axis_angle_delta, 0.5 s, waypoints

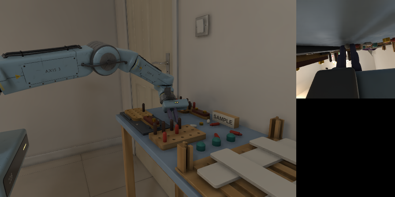R 706 60 16, -17 -69 -70, 97 -24 0, 10. Base. Camera 342 -554 278, 38 90 -23, 92 -40 -4

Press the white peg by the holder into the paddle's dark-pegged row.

position: -0.7 1.1 5.0; rotation: 0.96 -0.26 -0.14 8.7; gripper: 0.0
base: 0.0 0.0 0.0
